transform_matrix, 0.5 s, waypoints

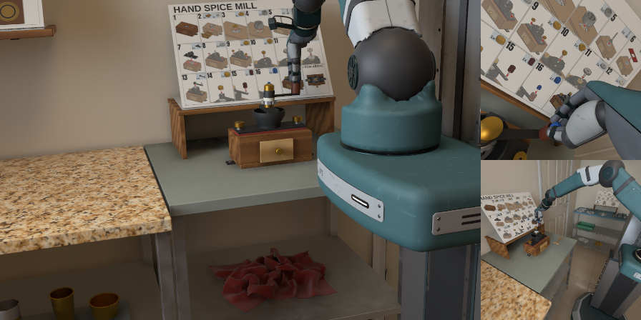R -52 -712 1043, 3 -2 -100, -22 -97 1, 6, tips 17 35 124, 22 55 125, 4 56 125. Base. Camera 468 748 1273, -23 -93 -28, -97 25 -5
matrix: 0.975 -0.222 0.030 -0.052 -0.222 -0.975 -0.018 -0.712 0.033 0.011 -0.999 1.043; gripper: 0.006; thumb: 0.017 0.035 0.124; index: 0.022 0.055 0.125; middle: 0.004 0.056 0.125
base: 0.000 0.000 0.000

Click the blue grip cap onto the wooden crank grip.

matrix: 0.974 -0.223 0.030 -0.052 -0.222 -0.975 -0.018 -0.712 0.033 0.011 -0.999 1.044; gripper: 0.000; thumb: 0.014 0.052 0.118; index: 0.021 0.047 0.122; middle: 0.005 0.052 0.123
